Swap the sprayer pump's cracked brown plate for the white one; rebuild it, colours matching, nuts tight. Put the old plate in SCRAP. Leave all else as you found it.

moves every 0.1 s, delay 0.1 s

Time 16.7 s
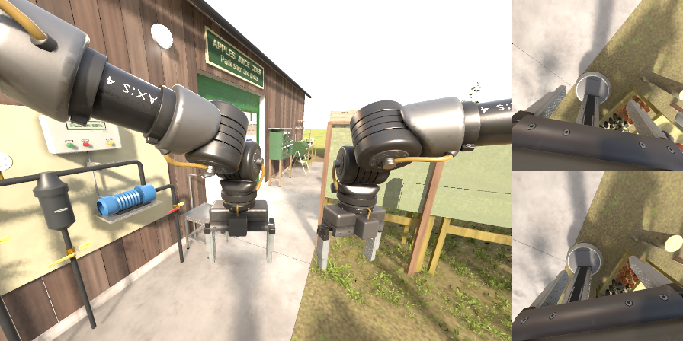C514 R551573330500600499598500522110e598494285 L493570329500600500600500500110e448483276 E500514

B521501521
B513501512
R502499496 L502499497 B506501506
B504501503
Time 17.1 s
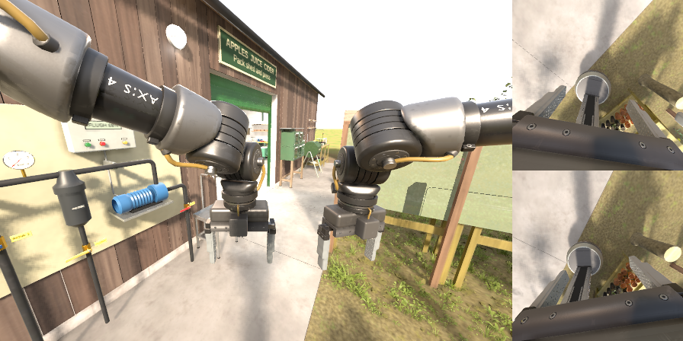C514 R552573330500600500598500522110e598494285 L494570329500600500600500500110e448483276 E500514

B506501502
B511501501
B517501500
B522501498
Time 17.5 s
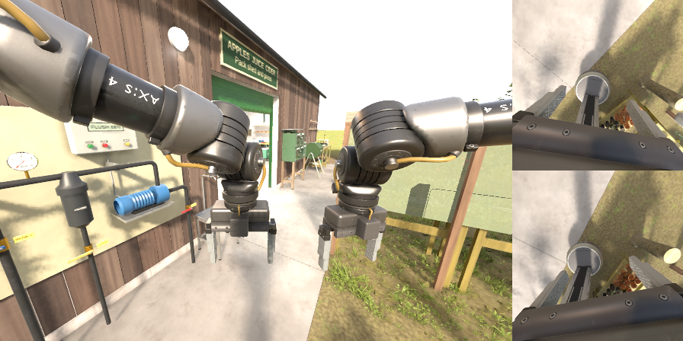C514 R552572330500600500598500522110e598494286 L494570329500600500600500500110e448483278 E500514

L499501503 B527501496
R500500501 B531501494
B535500492
B540500492
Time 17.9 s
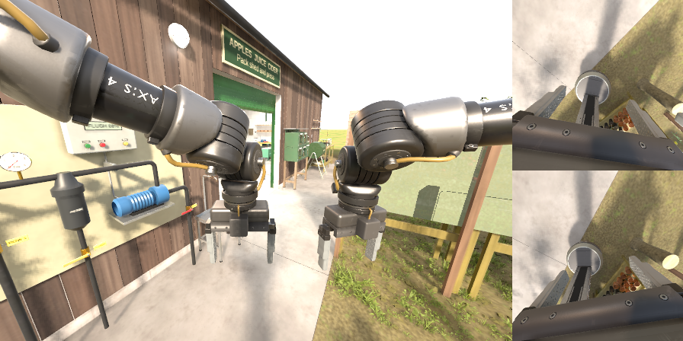C514 R551572330500600500598500522110e598494286 L494570329500600500600500500110e448483277 E500514

B545500493
B549500494
B553499493
B556499493
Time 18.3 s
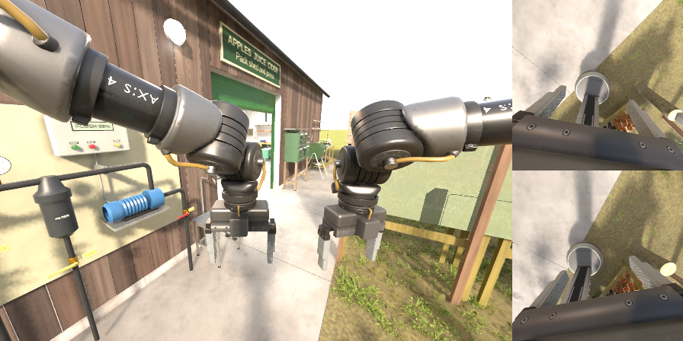C514 R551572330500600500598500522110e598494283 L494570329500600500600500500110e448483274 E500514

B560499495
B562499496
B565499496
B567498497
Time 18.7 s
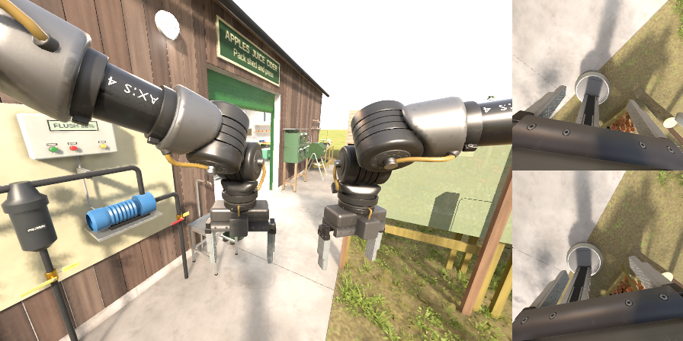C514 R551572330500600500598500522110e598494286 L494570329500600500600500500110e448483277 E500514

B570498498
B571499500
B572499502
B574499501
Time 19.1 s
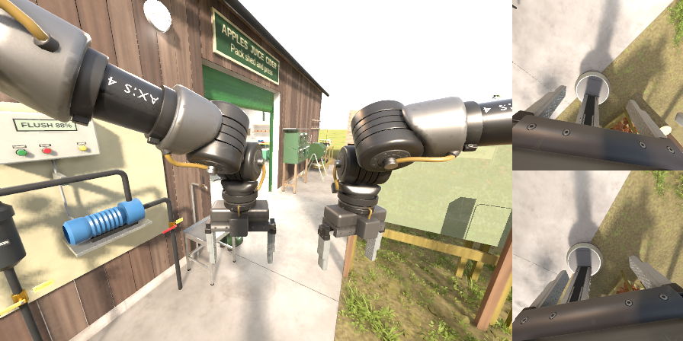C514 R551572330500600500598500522110e598494285 L494570329500600500600500500110e448483277 E500514

B575499501
B577499502
B575499502
B576499502
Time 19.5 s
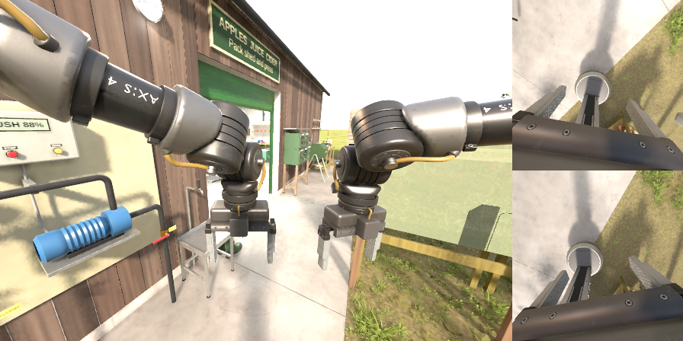C514 R551572330500600500598500522110e598494285 L494570329500600500600500500110e448483277 E500514

B574499502
B574500502
B574500502
B571500501
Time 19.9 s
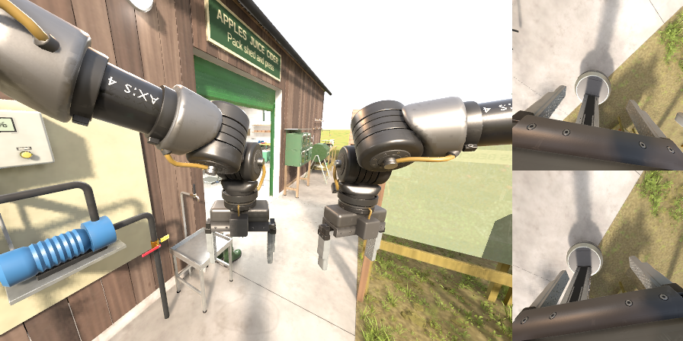C514 R551572330500600500598500522110e598494285 L494570329500600500600500500110e448483277 E500514

B570500500
B566500500
B563500500
B561500500
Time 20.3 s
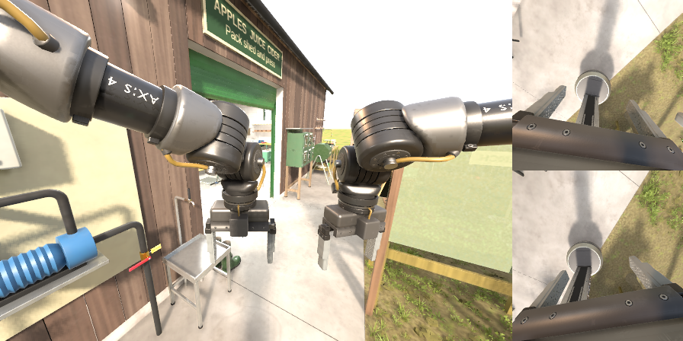C514 R551572330500600500598500522110e598494285 L494570329500600500600500500110e448483276 E500514

R500499498 B559500500
B556500500
B551500500
B547500500
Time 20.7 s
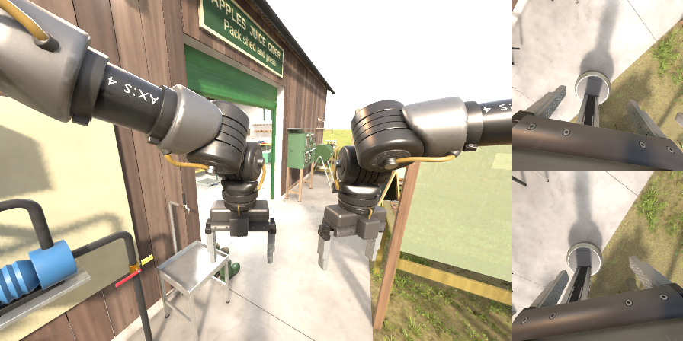C514 R552573329500600500598500522110e598494284 L494570329500600500600500500110e448483276 E500514

B544500500
B539500500
B535500500
B530500500
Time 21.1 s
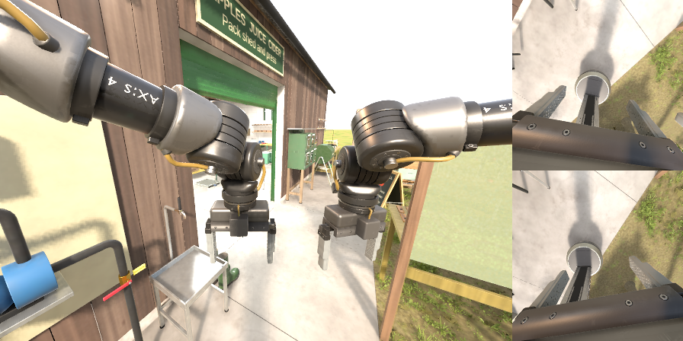C514 R552572330500600500598500522110e598494285 L494570329500600500600500500110e448483276 E500514

B526500500
B521500500
B515500500
B510500500
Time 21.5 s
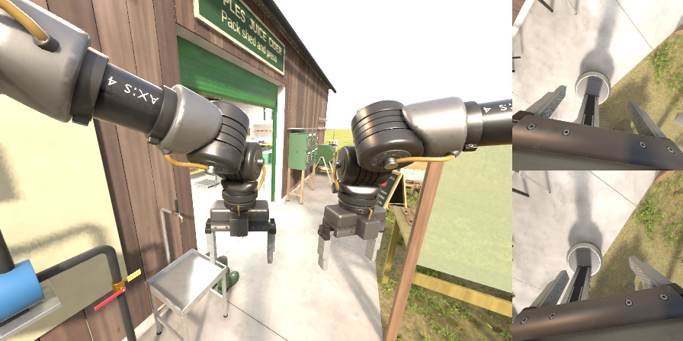C514 R552572330500600500598500522110e598494285 L494570329500600500600500500110e448483276 E500514

B505500500
B503500499
B506500498
B511500496
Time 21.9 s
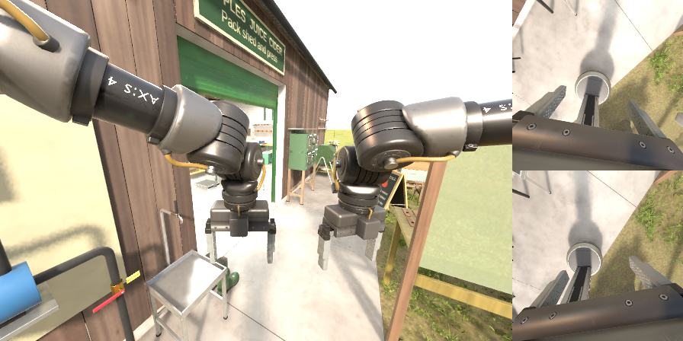C514 R552572330500600500598500522110e598494286 L494570329500600500600500500110e448483277 E500514

B517500495
B524500495
B529500494
B534499492
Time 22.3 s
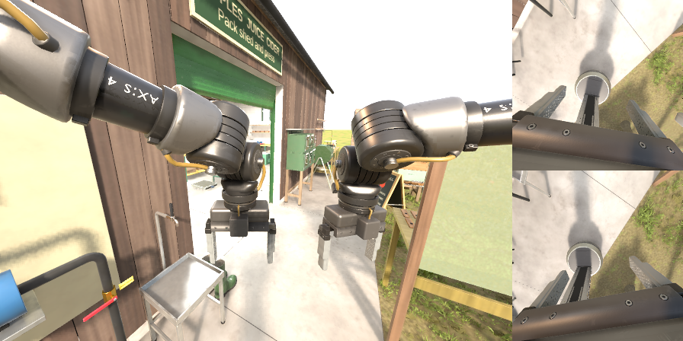C514 R552572330500600500598500522110e598494286 L494570329500600500600500500110e448483277 E500514

B539499491
B545499492
B550500491
B554499489
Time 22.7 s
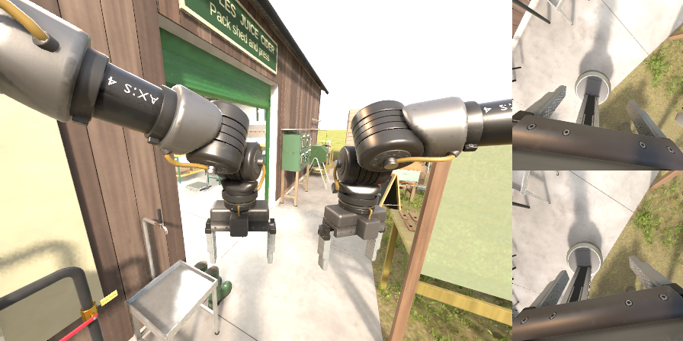C514 R552572330500600500598500522110e598494286 L494570329500600500600500500110e448483278 E500514

B557499487
B561499486
B564499487
B567499486
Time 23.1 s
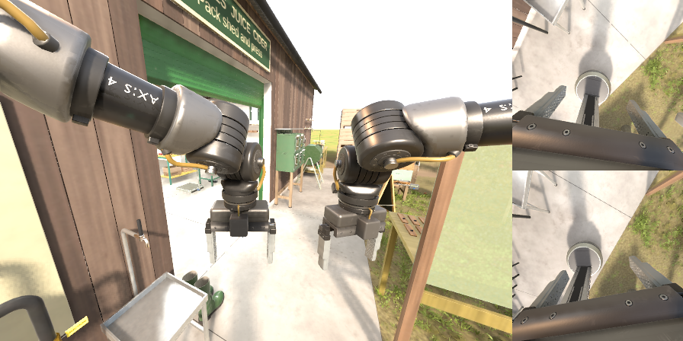C514 R552572330500600500598500522110e598494285 L494570329500600500600500500110e448483277 E500514

B570499485
B570499484
B573499483
B575499483
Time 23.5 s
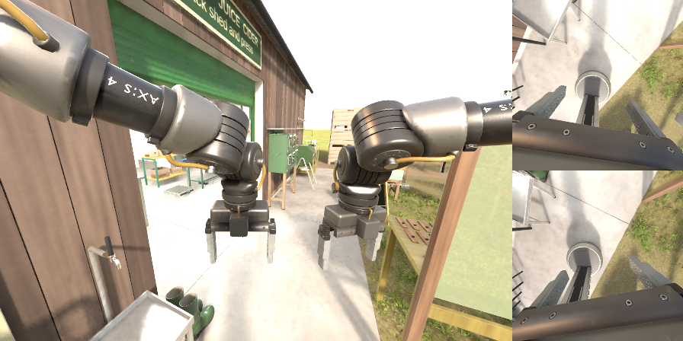C514 R552572330500600500598500522110e598494286 L494570329500600500600500500110e448483277 E500514

B575499483
B575499483
B575499483
B574499484
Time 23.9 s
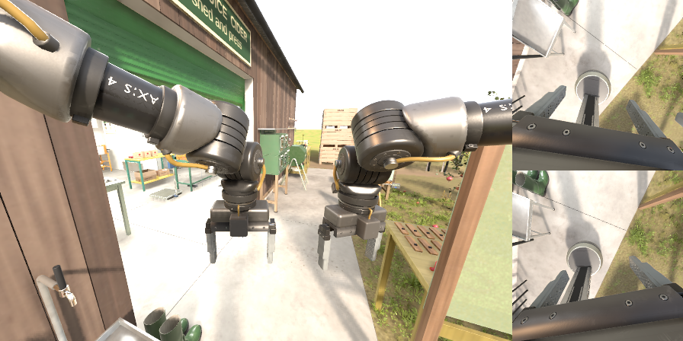C514 R552572330500600500598500522110e598494285 L494570329500600500600500500110e448483276 E500514

B573499484
B569499484
B569499484
B566499485
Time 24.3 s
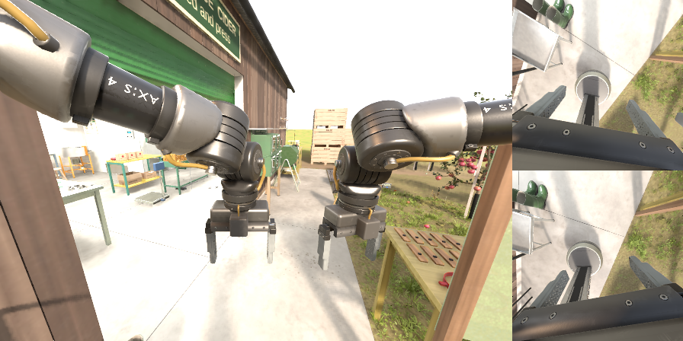C514 R552572330500600500598500522110e598494285 L494570329500600500600500500110e448483276 E500514

B563499486
B560499487
B556499488
B550499489
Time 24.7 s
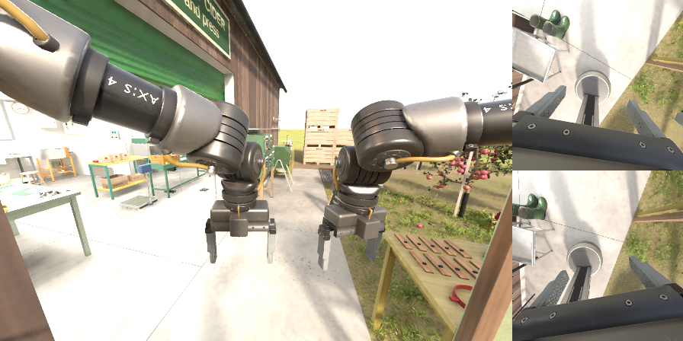C514 R552572330500600500598500522110e598494285 L494570329500600500600500500110e448483276 E500514

B546499490
B541499492
B536499493
B531500494
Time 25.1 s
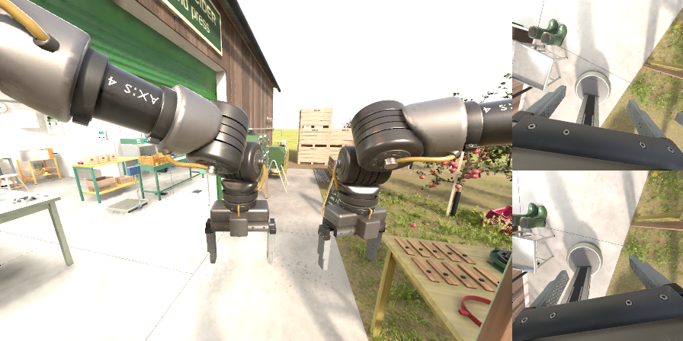C514 R552572330500600500598500522110e598494285 L494570329500600500600500500110e448483276 E500514

B526500496
B520500496
B515500495
B508500497
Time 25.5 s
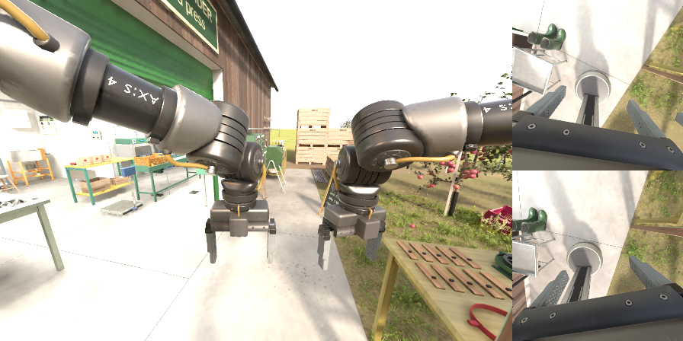C514 R552572329500600500598500522110e598494285 L494570329500600500600500500110e448483276 E500514

B503500498
B503500498
B508500498
B514500499
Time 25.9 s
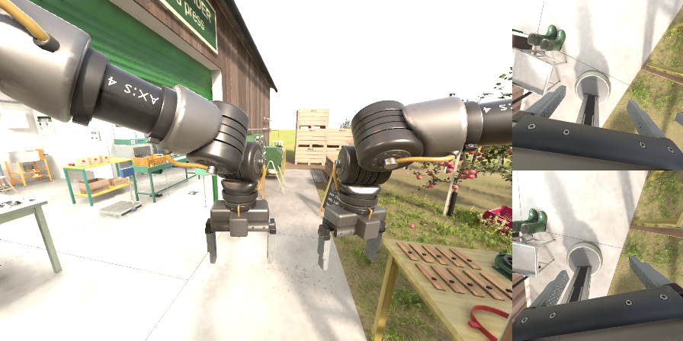C514 R552572330500600500598500522110e598494286 L494570329500600500600500500110e448483277 E500514

B520500500
B525500501
B530500502
B536500502
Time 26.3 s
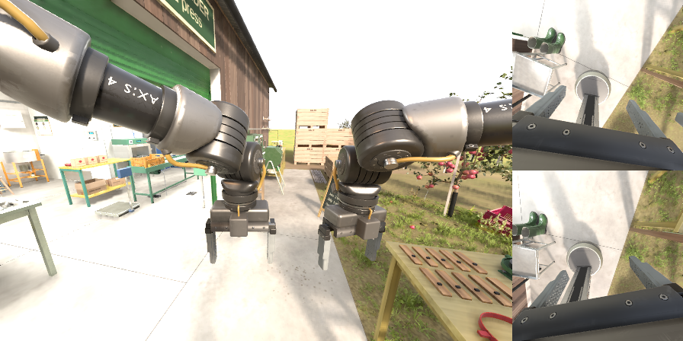C514 R552572330500600500598500522110e598494285 L494570329500600500600500500110e448483277 E500514

B540500501
B544500501
B548500501
B553500501
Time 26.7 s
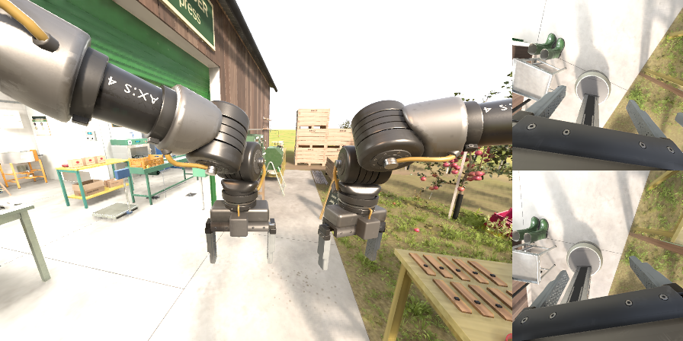C514 R552572330500600500598500522110e598494286 L494570329500600500600500500110e448483277 E500514

B556500500
B559500500
B563500500
B567500500
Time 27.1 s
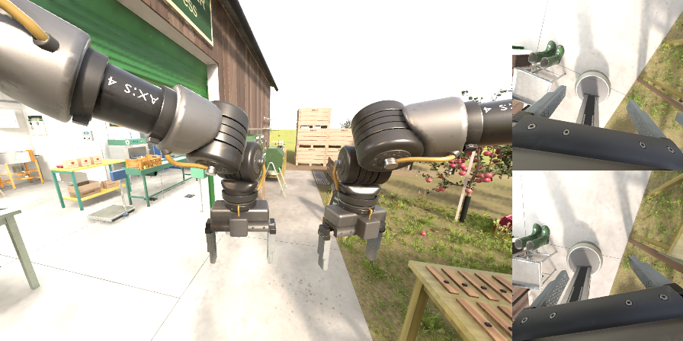C514 R552572330500600500598500522110e598494282 L494570329500600500600500500110e448483273 E500514

B569500500
B571500500
B572500501
B574500501
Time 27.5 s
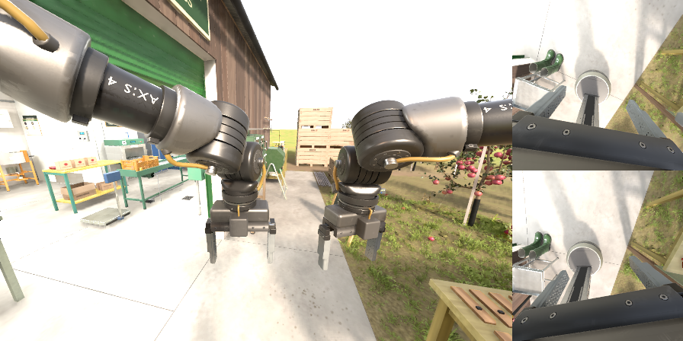C514 R552572330500600500598500522110e598494285 L494570329500600500600500500110e448483276 E500514

B575500500
B575500500
B577500500
B575500500
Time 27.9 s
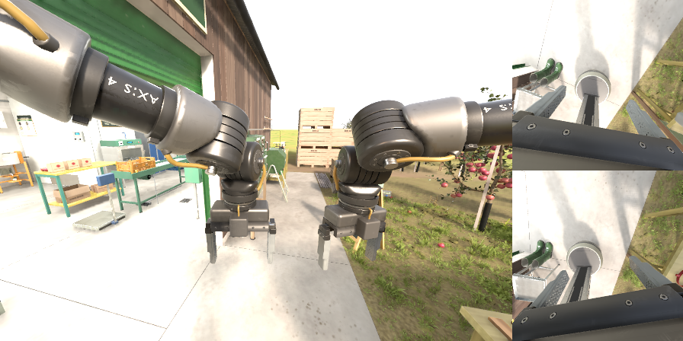C514 R552572330500600500598500522110e598494285 L494570329500600500600500500110e448483276 E500514

B576500500
B574500500
B573500500
B569500500
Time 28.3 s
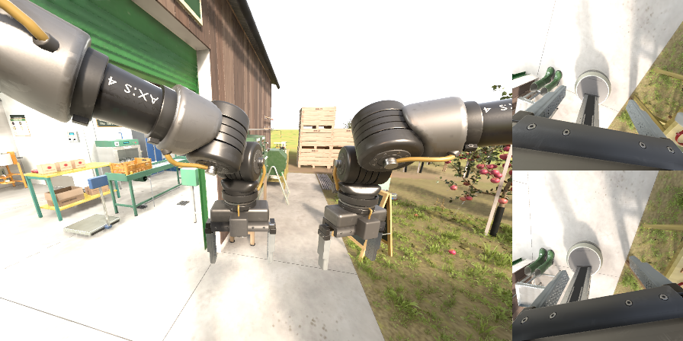C514 R552572330500600500598500522110e598494282 L494570329500600500600500500110e448483273 E500514

B569500500
B565500500
B562500501
B559500501
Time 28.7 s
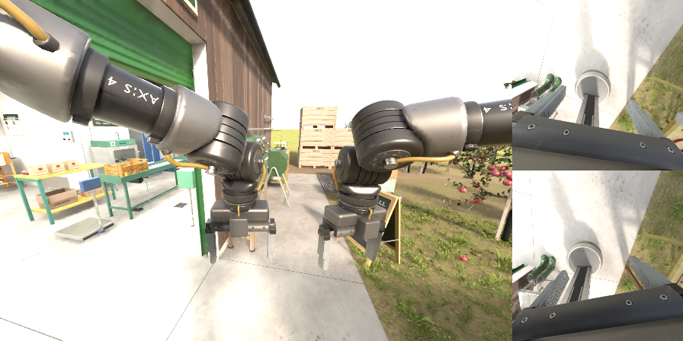C514 R552572330500600500598500522110e598494285 L494570329500600500600500500110e448483276 E500514

B557500500
B552500500
B548500500
B544500500
